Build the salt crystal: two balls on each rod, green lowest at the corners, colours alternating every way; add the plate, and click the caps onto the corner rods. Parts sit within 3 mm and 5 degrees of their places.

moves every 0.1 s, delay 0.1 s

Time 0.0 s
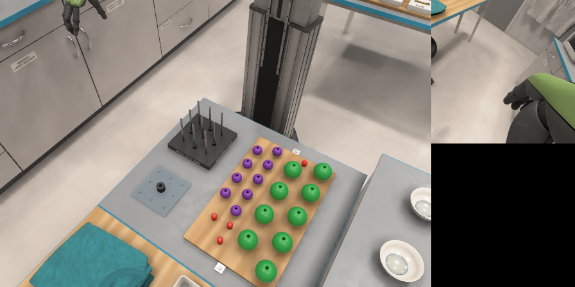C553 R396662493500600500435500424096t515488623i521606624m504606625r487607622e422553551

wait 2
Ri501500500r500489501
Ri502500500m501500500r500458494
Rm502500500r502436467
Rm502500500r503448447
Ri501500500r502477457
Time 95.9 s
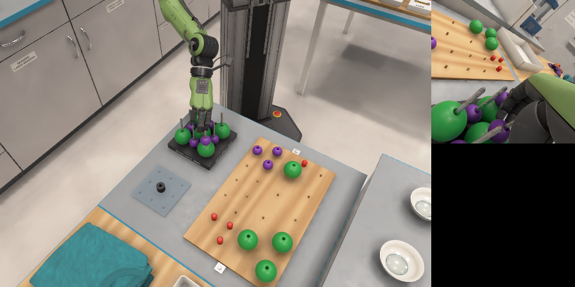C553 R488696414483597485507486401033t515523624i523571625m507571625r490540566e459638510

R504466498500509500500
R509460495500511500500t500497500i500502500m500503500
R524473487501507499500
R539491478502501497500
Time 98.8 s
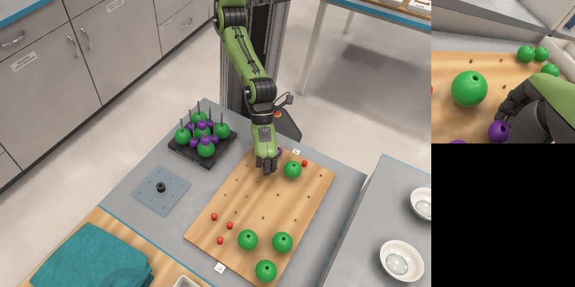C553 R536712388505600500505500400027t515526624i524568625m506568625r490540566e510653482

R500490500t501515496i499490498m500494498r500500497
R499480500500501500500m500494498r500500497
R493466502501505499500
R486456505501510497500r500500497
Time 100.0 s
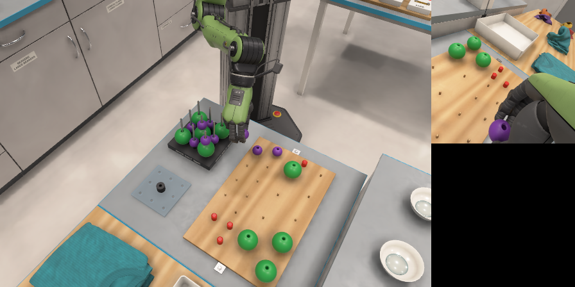C553 R517684395513599501461506408023t514529624i524567625m506567624r490542556e492651484

R473493509502519500500
R473494509502519500500
R474495509502519500500
R474495509502519501500
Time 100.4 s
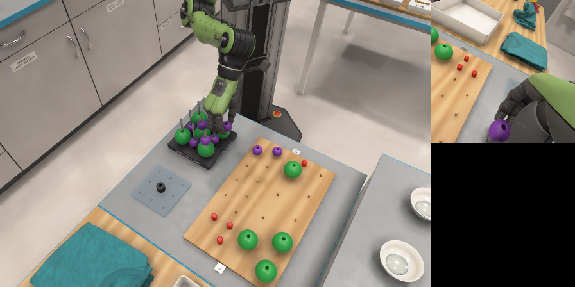C553 R504681399515599500434510426023t514529624i524567625m506567624r490543556e484649485

R473496510502518502500
R472497510501519502500
R471498510501519503500
R469499511501519504500
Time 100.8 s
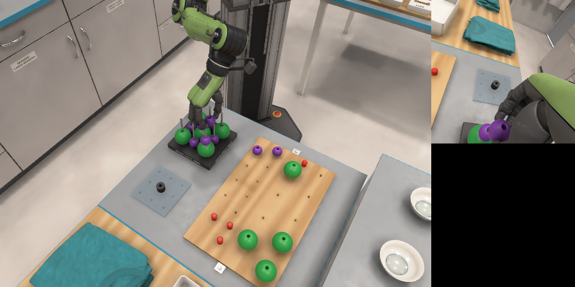C553 R493679403513599497416510447023t514529624i524567625m506567624r490543556e478646484

R466500513500518505500
R464502514500516506500
R469503512500511506500
R478504508500506504500
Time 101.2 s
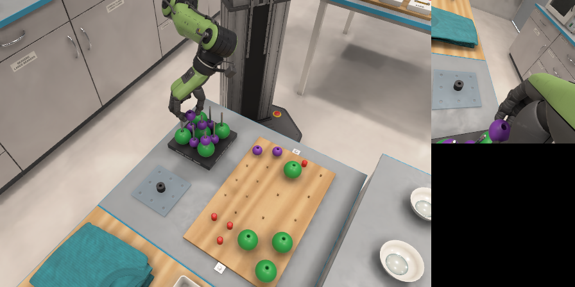C553 R479679408505600495404504471023t514529624i524567625m506567624r490543556e470642486

R489503504500502502500
hold
hold
R500499500500500500500t503514496i498490497
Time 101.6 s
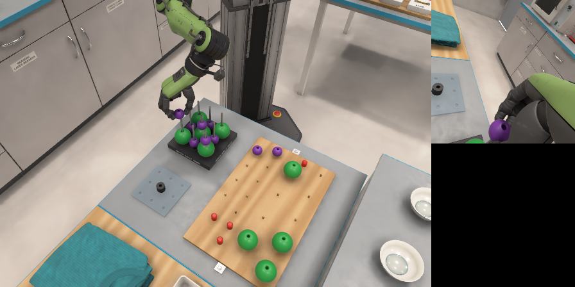C553 R473681411501600495403500476023t514529624i524567625m506567624r490543556e467641487

hold
hold
R500501500500499500500
R501501501
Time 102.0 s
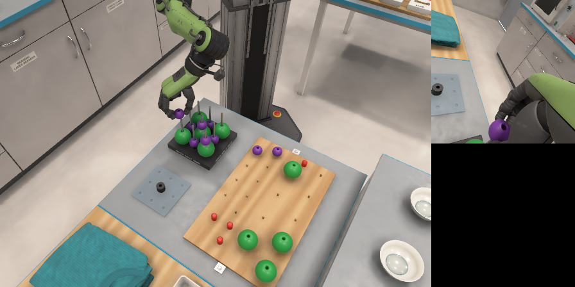C553 R473681411501600495403500476023t515528624i523567625m506566624r490543556e467641487

R501502501500498500500
R502502501500497500500
R501503501500497500500
R501503501501497500500
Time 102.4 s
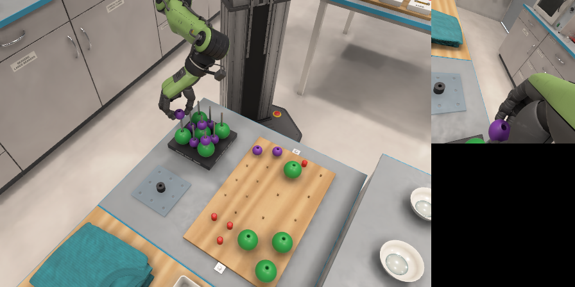C553 R473681411501600495404500474023t515528624i523567625m506566624r490543556e467641488

R501504501501497500500
R501504500500497500500
R500505500500496500500
R500505500500496500500
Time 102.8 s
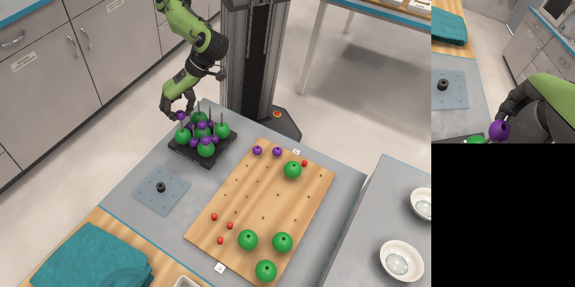C553 R473683411501600496405500469023t515528624i523567625m506566624r490543556e466641489

R500507500500495500500
R500509501500493500500
R500512501500491500500
R500514500499490500500
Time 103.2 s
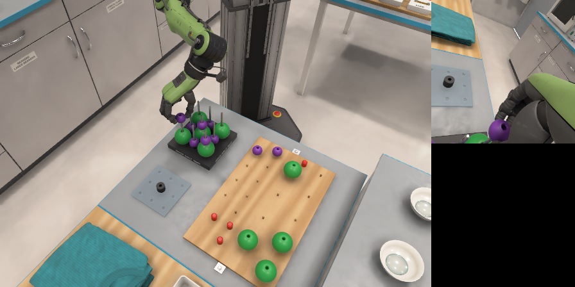C553 R473686411502600496408500462023t515528624i523567625m506566624r490543556e466641492

R500516500500489500500
R500516500500489500500
R500515500500490500500t501515496i499490498m500496499
R500511500500493500500t500511497i500493498m500497499
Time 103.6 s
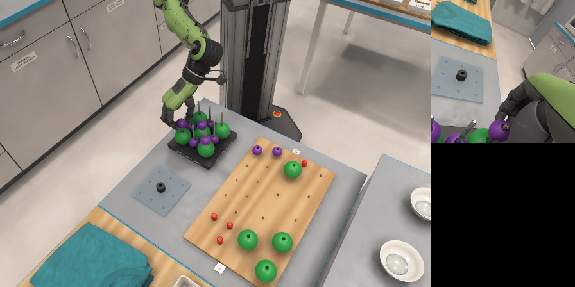C553 R473693411502600497415500448023t515528624i523567625m506566624r490543556e464641495

R500506501500496500500t500504499i500497499m500499499
Rt501499500i500501500m500501500
R500500500t501498500i499502500m500502500
Rt500498500i499502500
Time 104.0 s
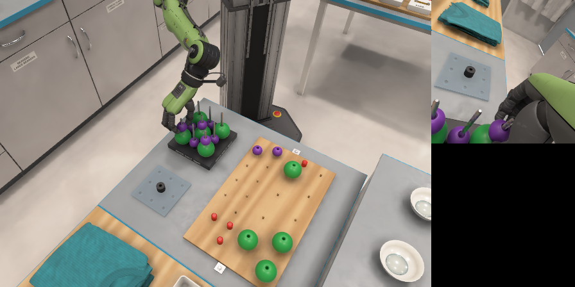C553 R473696412502600497419500442025t515527624i524568625m506567624r490543556e464641497

Rt500499500
hold
hold
Rt500499500m500501500r500499504
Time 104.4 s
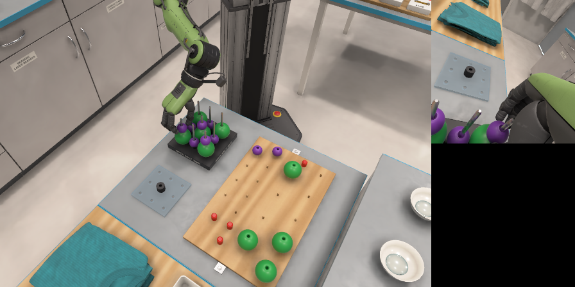C553 R473696412502600497419500442029t515525624i523570625m506568624r490543556e464641497

R501499500t500498500m500502501r500499505
R501495500500503500500i501501500r500499505
R500489500500508500500r500499505
R500482500500513500500r500499505
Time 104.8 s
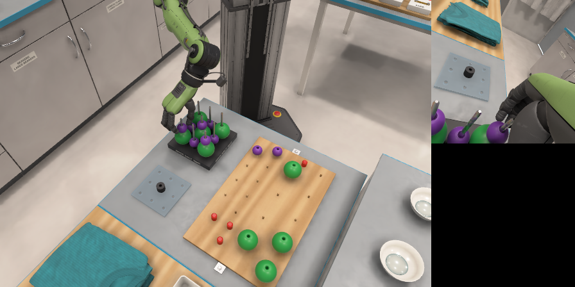C553 R473695412502600497418500443031t515524624i523570625m506570625r490542560e464641497

R500477500500516500500r500499504
R501472499500516500500
R504472499500513501500t500497500i500502500m500503500
R513475497502501500500
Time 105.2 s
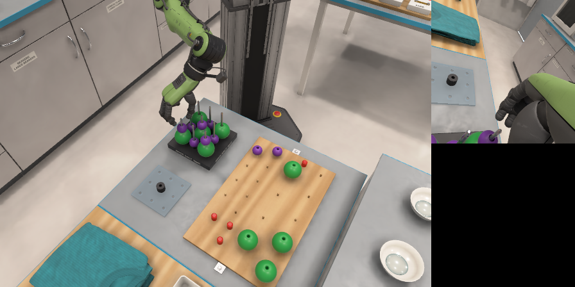C553 R473686411502600496408500462032t515524624i524571625m506570625r490540565e465641492

R523481495503489499500i500502500
R527488495503483499500
R528493495503481499500
R527497495503481499500
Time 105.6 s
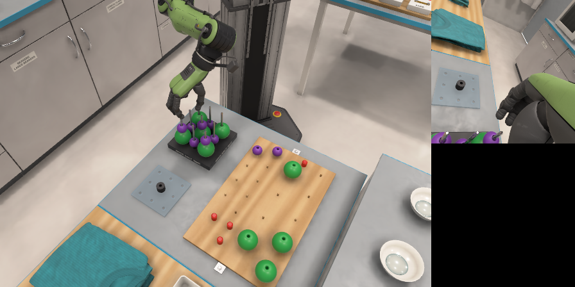C553 R481677410503600499411502454037t515521624i524573625m506573625r490540566e469642488

R527499495502482499500
R527500495501482499500
R526500495500481499500
R526501495500481499500
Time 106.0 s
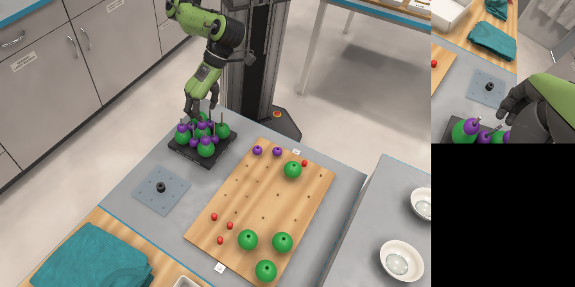C553 R492676408504600503428505431037t515521624i524573625m506573625r490540566e474645488

R526502495500482500500
R526502494499482500500
R526503494498482500500
R526504494497481501500
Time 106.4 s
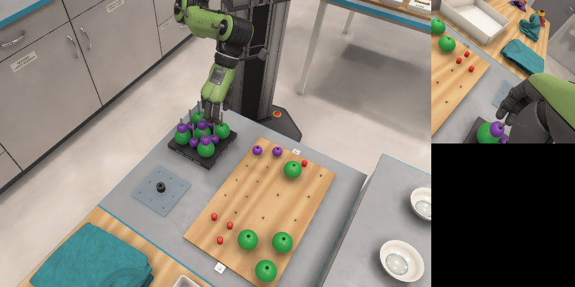C553 R503677405503600504449505414037t515521624i524573625m506573625r490540566e480648488

R525505494497481501500
R525506495497482501500
R525508494496482501500
R525510494495482502500
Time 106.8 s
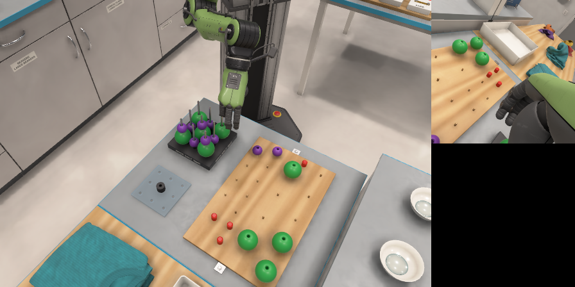C553 R513679403500600501475501403037t515521624i524573625m506573625r490540566e487651490

R525514494494483502500
R525521495494483502500
R524528497493483502500
R520538500494486501500
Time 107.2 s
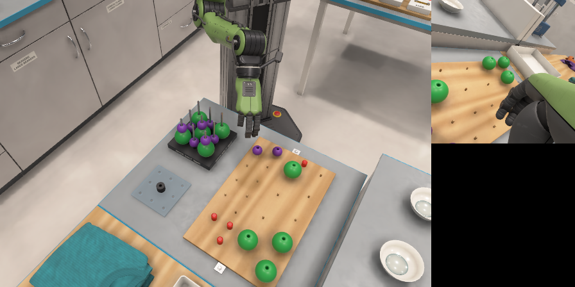C553 R522684400498600494498494400037t515521624i524573625m506573625r490540566e494654493

R515545504495489501500
R508540506497493500500
R502528506
R500514504
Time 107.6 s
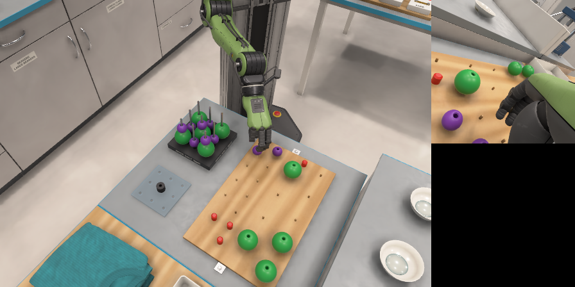C553 R530702400498599486518486403037t515521624i524573625m506573625r490540566e499656499

hold
hold
R500500500500500500500
R500501500
R499507501
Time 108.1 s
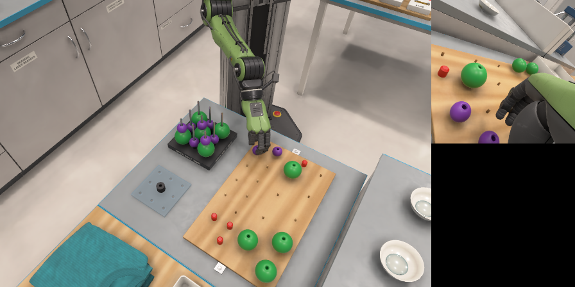C553 R530705401499599485518486403037t515521624i524573625m506573625r490540566e499656500

R499513502500499500500
R500516502
R500514501500499500500t500503500i500496500m500496500
R500508500t500511500i500489500m500488500
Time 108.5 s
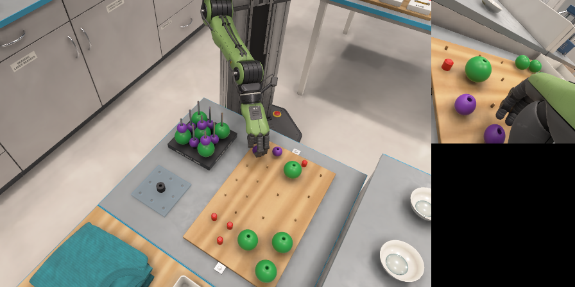C553 R530710402499599485519486403037t515521624i524573625m506573625r490540566e500656501

R500503499i500489500
R500501500t500502500i499499500m500499500
Rt501508498i499499499m500500498r500500498
Rt502515496i499496498m500497497r500500497
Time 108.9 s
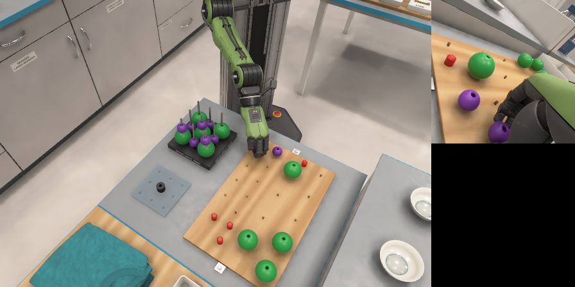C553 R530712402499599485520486403025t515525625i524566626m506565626r490540566e500656500

R500499500t501515496i499493498m500494497
R500493500t501515496i499490498m500492498r500500497
R499484500500501500500r500500497
R495471502500502500500
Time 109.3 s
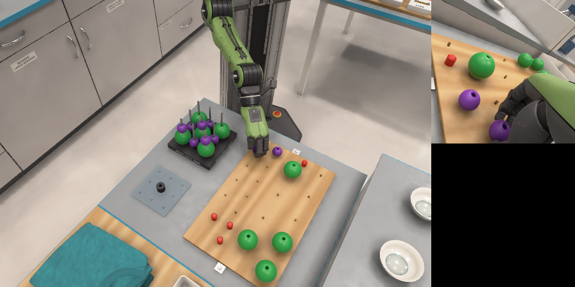C553 R530711402499599485520486403024t515528624i524568625m506566624r490540562e500656501

R490460505500504500500r500501497
R482457510501507499500
R476461514501509499500
R470464516501510500500r500501498
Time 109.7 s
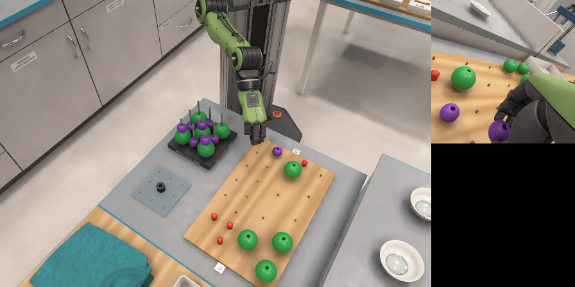C553 R526696404498599486513486402023t515528624i524567626m506566625r490541559e494655503

R467469518501511500500
R464474520500511501500
R464480520499510501500r500501499
R471490516500506501500
